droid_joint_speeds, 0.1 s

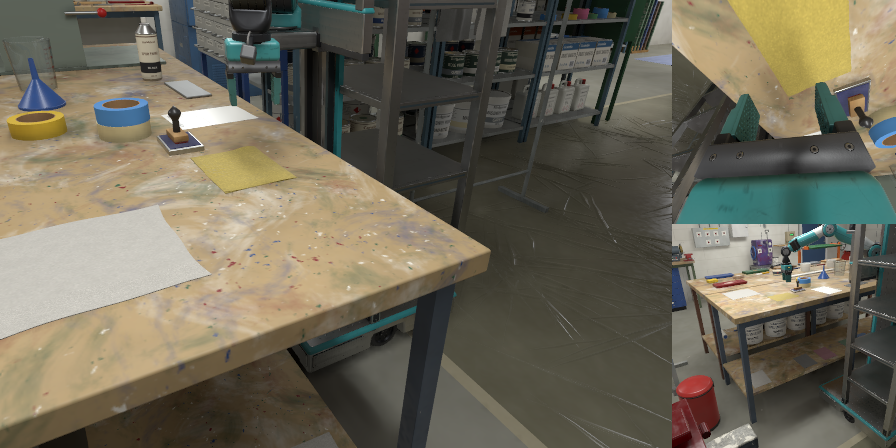R joints -60 57 63 1 60 -15, 529 422 1015, 0 0 -100, 96 -26 0, 70. Torso joints 771. Camera 881 1287 1245, -47 -74 -48, -85 52 3

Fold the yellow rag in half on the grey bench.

done
